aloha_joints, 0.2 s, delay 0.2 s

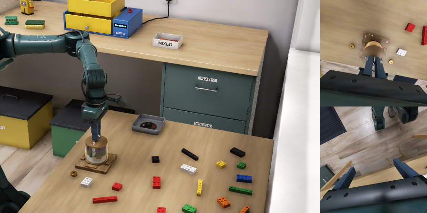R joints 97 64 -83 129 -79 98 -115, 341 -239 165, 0 0 -100, 0 100 0, 110. L joints 95 32 -95 82 -86 88 60, 532 159 110, 0 0 -100, 18 -98 0, 8. Torso joints 280. Base. Camera 1274 -1007 946, -36 81 -46, 90 43 5
[1.657, 0.552, -1.663, 1.426, -1.494, 1.539, 1.050, 0.07, 1.693, 1.125, -1.448, 2.250, -1.383, 1.717, -1.999, 1.00, 0.280, 0.000, 0.000, 0.000]

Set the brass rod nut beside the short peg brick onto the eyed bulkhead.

[1.665, 0.552, -1.659, 1.427, -1.489, 1.549, 1.051, 0.19, 1.693, 1.126, -1.448, 2.251, -1.383, 1.717, -1.999, 1.00, 0.280, 0.000, 0.000, 0.000]
